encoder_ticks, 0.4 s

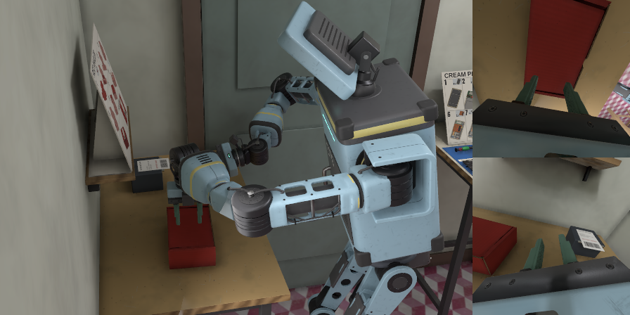R joints 69 65 -96 127 -35 -58 80, 488 -252 136, 97 16 -18, 22 -87 43, 30. L joints 94 11 -84 74 80 -91 -23, 517 27 128, -1 1 -100, -100 -7 1, 52. Torso joints 495. Base. Camera 452 1344 1089, -5 -87 -50, -100 5 0
2834,2789,956,3491,1653,1391,2962,30,3113,2172,1087,2893,2961,1007,1785,52,495,0,0,2048

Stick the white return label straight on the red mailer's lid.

2940,2877,900,3436,1701,1558,2691,30,3137,2164,1101,2788,2969,1000,1688,46,495,0,0,2048
